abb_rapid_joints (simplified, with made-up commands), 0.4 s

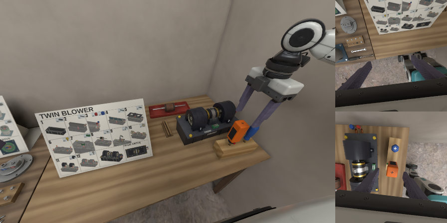R joints 125 79 -107 112 102 -102 127, 374 -396 263, 1 0 -100, -100 5 -1, 77. L joints 149 65 -113 112 -56 110 -132, 330 320 388, 0 0 -100, 0 -100 0, 128. Torso joints 406. Base. Camera 151 -21 562, 72 -19 -67, -25 -97 0
T_ROB_R: MoveAbsJ [124.5,78.6,-107.4,112.3,102.0,-102.4,126.9], v10, fine, tool0;
T_ROB_R: g_MoveTo 76.6;
T_ROB_L: MoveAbsJ [149.2,65.4,-113.1,112.0,-55.9,110.2,-132.1], v10, fine, tool0;
T_ROB_L: g_MoveTo 128.0;
Set_torso [406.3];
Set_base [0.0,0.0,0.0];

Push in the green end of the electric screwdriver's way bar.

T_ROB_R: MoveAbsJ [123.2,79.6,-107.8,113.8,101.6,-101.4,127.6], v40, fine, tool0;
T_ROB_L: MoveAbsJ [149.2,65.4,-113.1,112.1,-55.9,110.2,-132.0], v10, fine, tool0;
Set_base [-0.1,0.0,0.0];
